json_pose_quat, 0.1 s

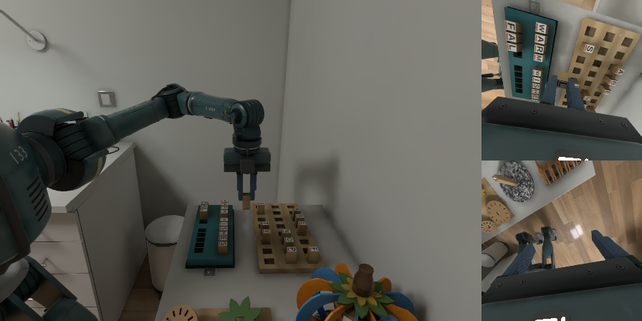R 373 -361 290, 0 0 -100, 0 -100 0, 110. L 443 346 94, 1 -1 -100, 97 25 1, 19. Base. Camera 564 -266 432, -20 91 -36, 97 22 1
{"right": {"position": [0.373, -0.361, 0.290], "rotation": [0.000, -1.000, 0.000, 0.000], "gripper": 0.110}, "left": {"position": [0.443, 0.346, 0.094], "rotation": [0.007, 0.611, 0.792, 0.001], "gripper": 0.019}, "base": [0.000, 0.000, 0.000]}

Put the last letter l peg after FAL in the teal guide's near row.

{"left": {"position": [0.401, 0.336, 0.094], "rotation": [0.005, 0.610, 0.792, -0.002], "gripper": 0.010}}
